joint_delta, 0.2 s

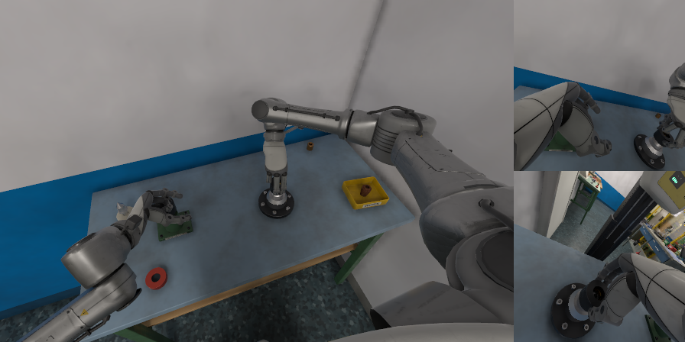R joints 56 46 -62 80 105 -100 -117, 578 -262 118, 0 0 -100, -94 33 0, 45, tips 13 20 134, 26 82 135, 6 81 135, -11 47 60. L joints 18 42 -55 126 -2 -47 113, 531 39 201, 15 -79 -59, -98 -18 0, 37, tips 13 -14 134, 17 -87 135, 7 -47 80, -11 -43 71. Torso joints 862. Base. Head -20 48. Camera 131 -27 738, 63 -23 -75, -34 -94 0

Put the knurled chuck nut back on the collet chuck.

R494499501497498507506485t503531492i499484497m500485495r500500500 L500500500500500500500501t500500500i500500500m500500500r500500500 B500500500
